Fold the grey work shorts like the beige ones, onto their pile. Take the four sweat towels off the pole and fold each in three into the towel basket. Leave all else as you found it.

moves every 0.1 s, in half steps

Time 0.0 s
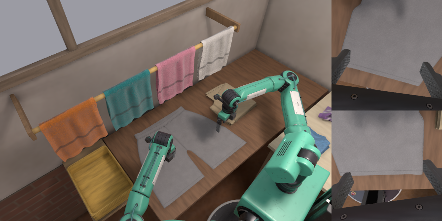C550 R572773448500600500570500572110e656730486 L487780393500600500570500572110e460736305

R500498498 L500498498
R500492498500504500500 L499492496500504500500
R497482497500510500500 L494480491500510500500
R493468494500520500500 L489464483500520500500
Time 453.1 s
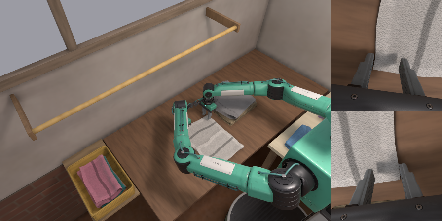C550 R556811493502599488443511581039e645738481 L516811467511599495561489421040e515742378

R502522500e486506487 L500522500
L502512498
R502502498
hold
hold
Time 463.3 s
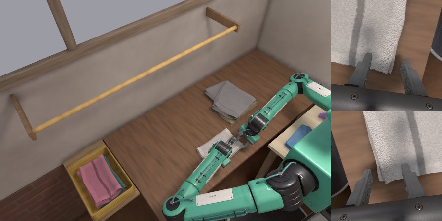C550 R598804436476597502442484580045e682742494 L560804408506597523558515420045e502743321

R494456509495502487500 L496456511488498499500
R489450514493502484500 L492450517484498501500
R484450519493500486500 L489452522484500501500
R481458523494500489503 L486458528486500499503
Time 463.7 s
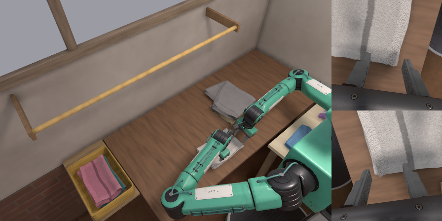C550 R595794439486599497441494581052e678735495 L558794412506599512559506420052e501740330

R479464530494500489500 L479464532488500497500
R474468535496500491500 L474468537488500497500
R470472543496500491500 L470474543490500498500
R469476549496500491503 L468478546490500498503
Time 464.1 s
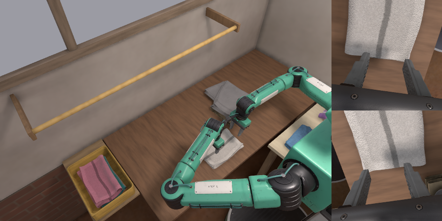C550 R589788447494600494441501581055e674730496 L552788420508600504559498419055e500737338

R474486544495500493500e484484499 L471484541492500498500
R481492533497500495500 L479490530494500501500
R490494516 L488494516
hold
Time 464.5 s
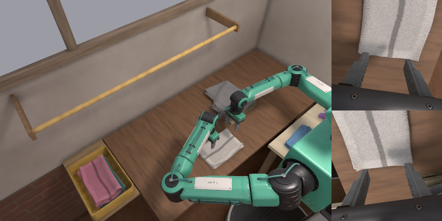C550 R585786453497600492441505581055e672728496 L547786426509600500559495420055e501736344

hold
hold
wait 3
L502500498
hold
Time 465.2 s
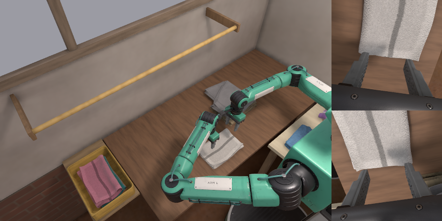C550 R585786453497600492441505581055e672728496 L547786426509600500559495420055e501736344

hold
hold
R497508505498500500500 L497506505498500500500
R494518511498500498500 L493516513
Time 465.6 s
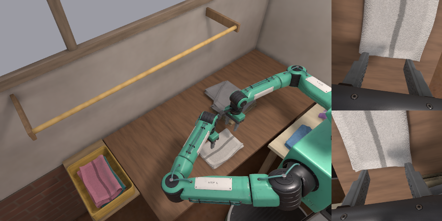C550 R584788454498600491441506581055e672728495 L547788427509600499559494420055e501736344

R488530516497500497500 L488530520497502497500
R486538519497500497500 L485538523497504497500e506510520
R486544517497500495500 L485544521495504497500
R490546516497500495500 L488544518
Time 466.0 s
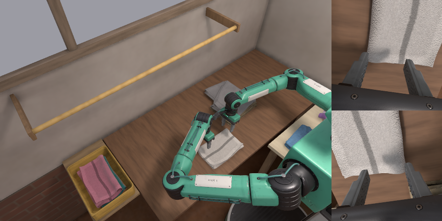C550 R581796458501599489441510580055e669732494 L543796432511599496557490418055e502738348

R493546513497500497500 L491544512496502499500
R494546507497500497500 L494544509494504499500
R497546503497498497500 L498544508
R499544504498498498500e490516492 L499544504496502499500
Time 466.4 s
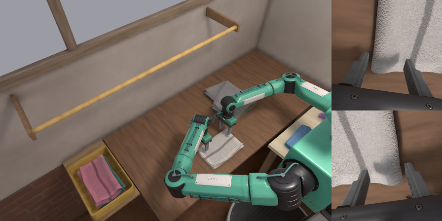C550 R580807460504599486441514579055e667738492 L542806434512599492555487418055e504742351

R502536500 L500538500
R502526500500500500500 L502526500
R502514498 L502514498
hold
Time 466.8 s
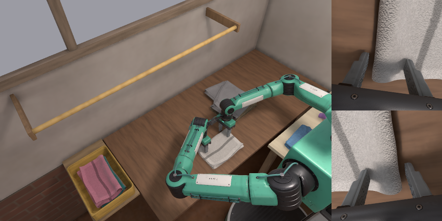C550 R580812460504599485441514579055e666740491 L542812434512599491555486418055e505745352

hold
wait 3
R502502498 L502500498
R502506498 L502502498
R502508498 L502504498
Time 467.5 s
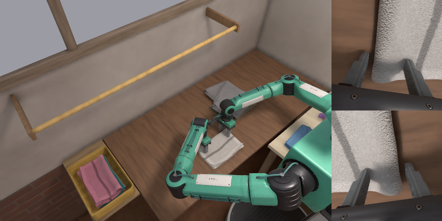C550 R580812460504599485441514579055e666741491 L542812433512599491555486418055e505745351

R502506498 L502504498
R502506498 L502506498
R502508498 L502506498
R502508498 L504506499
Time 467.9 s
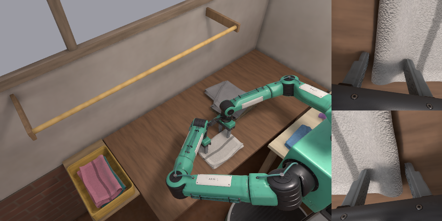C550 R580814459504599485441514579055e666742490 L542814433512599491555486418055e506746351

R502506498 L504506499
R503506497 L502506498
R503506497 L502504498
R502506498 L502504498
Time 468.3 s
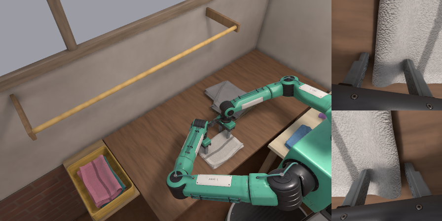C550 R580815459504599485441514579055e666742490 L542815433512599491555486418055e506747351

R502506498500500500491 L502502498500500500491
R505504497 L505502497
R505504495500502500490 L505502495500500500493
R506504493500502500490 L505502495
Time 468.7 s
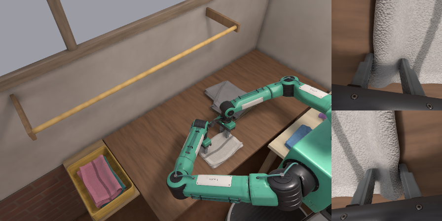C550 R580815458504599485441515580037e666742490 L543815433512599491555485418040e506747351

R505504495502500500496 L505502495502500500490
R506506493 L506504491502500500490
R506506493500500502492 L506504491500500500497
R508504491 L506504491500500500500
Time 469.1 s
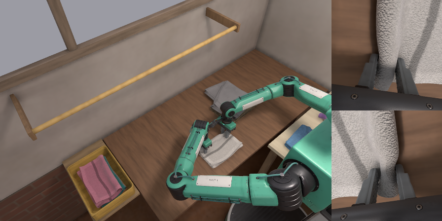C550 R581815457504599485441514580026e667742490 L543815432512599491555486418027e506747350

R508506493500500500494 L506504493500500500492
R508506493 L506504491
R508506493502500500492 L506504491500500500492
R508506491 L508504491
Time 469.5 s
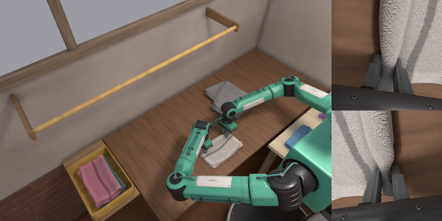C550 R582815456504599485441514580015e667743490 L544815431512599492555486418018e505747349

R508506493500500500494 L508504491500500500491
R510506492 L508504491
R510506492500500500494 L506506489500500500492
R508506491500500498494 L506504489498500500492
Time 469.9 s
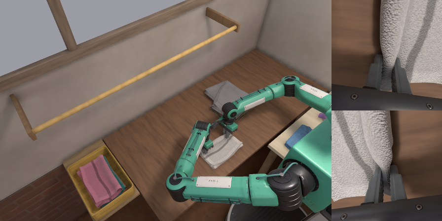C550 R582815455503599485441514580010e668743491 L545815430512599492555487417014e505747349

R508506491500500498495 L506504491498500500493
R508506493500500500495 L506504493500500500493
R507506497500500500495 L503506495500500500493
hold
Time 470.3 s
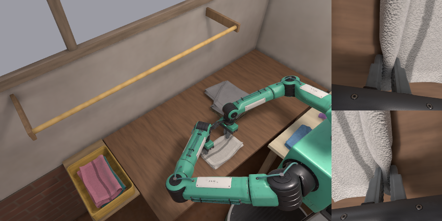C550 R583815455503599485441514580010e668743491 L545815429512599492555486417014e505747348

L503504497
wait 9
R505504497 L503502497
R507494495 L505492495
R508478493502500500500 L506478491502498500500
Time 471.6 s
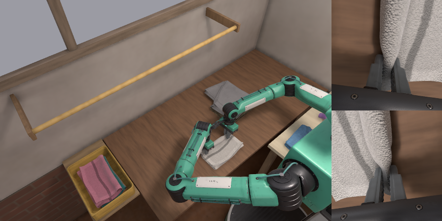C550 R583814454504599486441514580009e668743491 L546813428512599492555486418013e505747348

R510458492503502503500 L508458490504498501500
R510442492503502503500 L509442488504498501500
R510434490503502505500 L508434490503498503500
R508434490503504505500 L506434493503498503500
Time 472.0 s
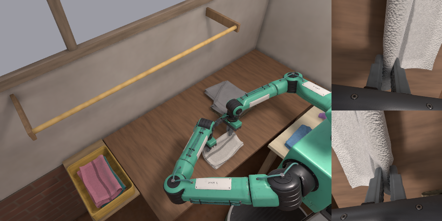C550 R585802452500599488442510581009e670738493 L547801426511599495556490418012e503743345

R508432491503504503500 L505434495503500503500
R508432493503504503500e502460511 L505432497504502501500
R506430491505504503500 L503430497503504503500
R508426491506504501500 L503428497503504503500
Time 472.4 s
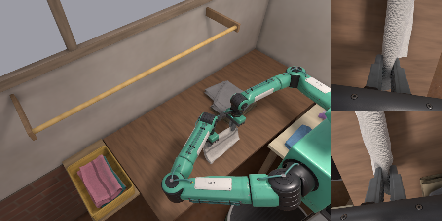C550 R586787451498600491445506583009e671730495 L548787426509600498555493417012e501737344

R508426491504506501500 L505426497503504503500e492466507
R506426493503506503500 L502426498503506503500e492464507
R506430493503504503500 L502430498503506503500
R508434491503504503500 L502436498503504503500
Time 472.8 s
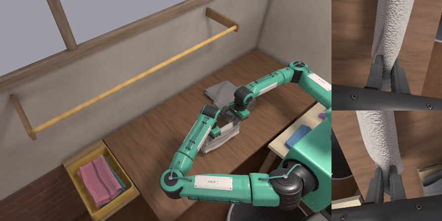C550 R587772449496600494447503585009e671722496 L548772425508600501552497415012e500730345

R506442491505506503500 L502442500503504503500
R506450491505508503500 L502448500503506503500
R506458491504514501500 L501456504502514500500
R506464491502520500500 L498462510502520500500
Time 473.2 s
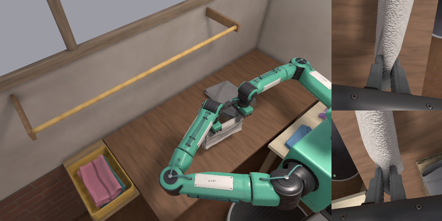C550 R588762448495600497454500589009e670716497 L548762426507600503545499411012e499726346

R504466491500526500500 L494466519502526500500
R504468489500530500500 L490470527500528500500
R503470488500530500500 L487472534500528500495
R503474488500528500500 L488474538500526502495
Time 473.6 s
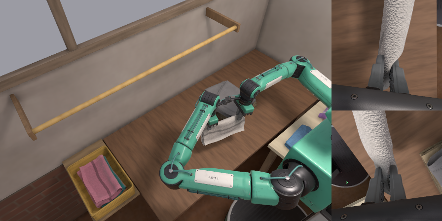C550 R588756445494600498473500596009e669713496 L545756432507600502526500404009e500723351

R502482490500528500500 L487480540500528502495
R502488492500530500500 L489486541500528500500
R501492494500530500500e494488499 L491492541502528500500
R499496496500528500500 L494496540502528500500
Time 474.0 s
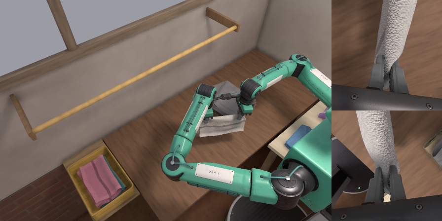C550 R588754444494600500493500600009e667710496 L542754441507600500506500400009e501722359

R498498498500528500500 L496498540500528500500
R498498502500530500500 L497498542500528500500
R495498503500530500500 L500498547502528502500e516490542
R495498505500528502500 L500498549502528502500
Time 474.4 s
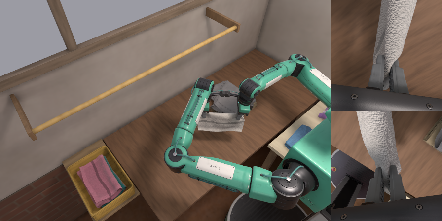C550 R586754445494600501514500599009e666710496 L541754451507600498486499401009e504720367

R494498507500528502500 L502498549502528500500
R492498507500528500500 L504498550502528500500
R492500507500524500500 L503498542502522500500
R495498505500518500500 L504498529500516500500
